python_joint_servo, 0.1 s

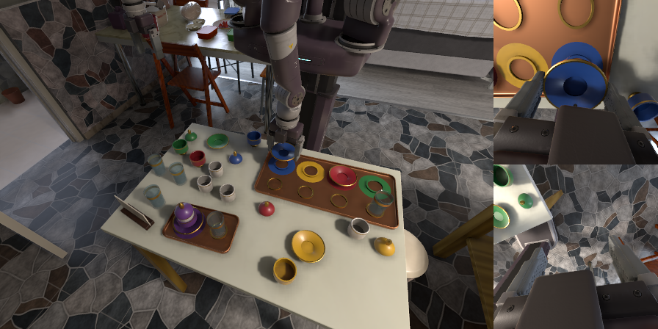R joints 53 14 31 100 0 35 -53, 278 -474 1099, 0 0 -100, 0 -100 0, 94. L joints -25 45 42 109 0 -15 27, 269 91 874, -1 1 -100, 3 -100 -1, 88. Torso joints 860. Base. Camera 794 314 1433, -54 -40 -74, -56 83 -4
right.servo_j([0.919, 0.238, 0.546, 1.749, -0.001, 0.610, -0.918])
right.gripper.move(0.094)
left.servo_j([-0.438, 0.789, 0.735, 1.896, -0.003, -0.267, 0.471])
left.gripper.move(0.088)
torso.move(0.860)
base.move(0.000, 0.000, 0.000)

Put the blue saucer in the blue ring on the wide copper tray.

right.servo_j([0.920, 0.240, 0.546, 1.747, 0.000, 0.610, -0.919])
left.servo_j([-0.442, 0.790, 0.739, 1.897, 0.002, -0.279, 0.470])
left.gripper.move(0.080)
